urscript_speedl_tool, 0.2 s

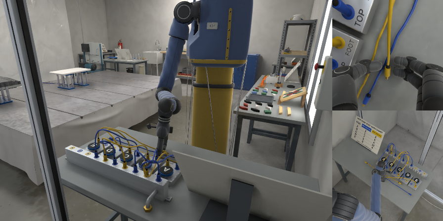R -30 594 1002, -11 99 1, 13 0 99, 24, tips 0 -24 158, 15 23 160, -15 23 160. Base. Camera 605, 0 34 94, 100 0 0

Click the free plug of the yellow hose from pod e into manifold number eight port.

speedl(in_tool([0.000, 0.000, 0.000, 0.00, 0.00, 0.00]), a=5)
rq_move(223)
set_thumb([0.000, 0.025, 0.000])
set_index([0.000, -0.023, -0.003])
set_middle([0.000, -0.021, -0.001])
set_base([0.000, 0.000, 0.00])
